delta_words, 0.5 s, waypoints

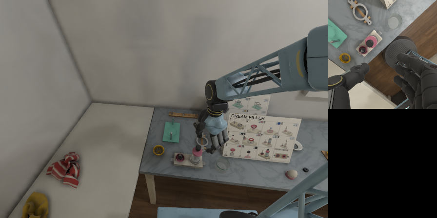R 200 581 411, 2 100 -3, 59 -4 -80, 59, tips 0 -42 176, 30 41 178, 0 40 178, -30 40 178. Base. Camera 1737, 0 68 73, 100 0 0

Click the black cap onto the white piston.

R up 4 near 4 tipaway 0 open 1t500500500i500500500m500500500r500500500
